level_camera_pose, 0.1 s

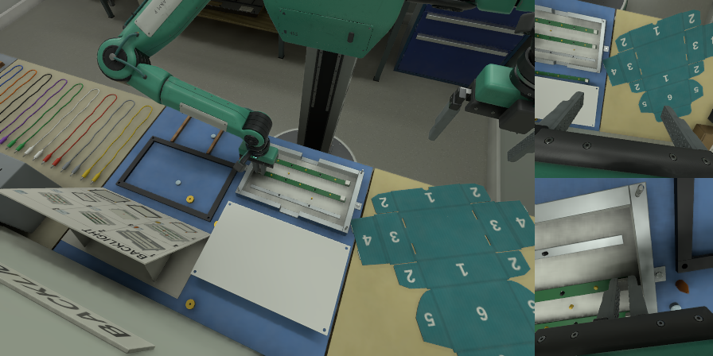R -48 764 464, -1 100 0, -93 -1 38, 13. L 326 363 266, 0 100 0, 93 0 -38, 110. Base. Camera 1549, -3 87 49, 100 3 0
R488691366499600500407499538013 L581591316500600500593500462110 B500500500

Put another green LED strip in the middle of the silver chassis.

R488691366499600500407499538028 L580590316500600500593500462070
